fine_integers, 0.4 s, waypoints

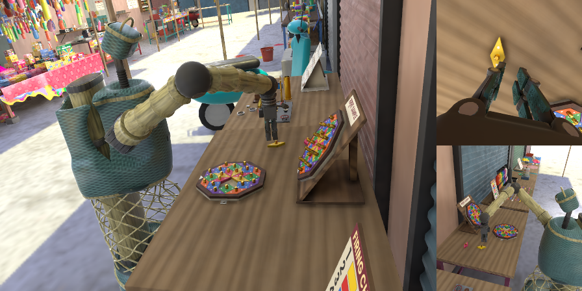R 698 -96 75, -2 -1 -100, 1 -100 1, 26. Base. Camera 621 -1534 707, -11 91 -41, 99 5 -15
69750,-9640,7545,31347,162,-253,2601,0,0,0

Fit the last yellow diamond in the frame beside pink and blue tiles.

71770,-6089,6223,31386,2081,-197,2601,8,0,4
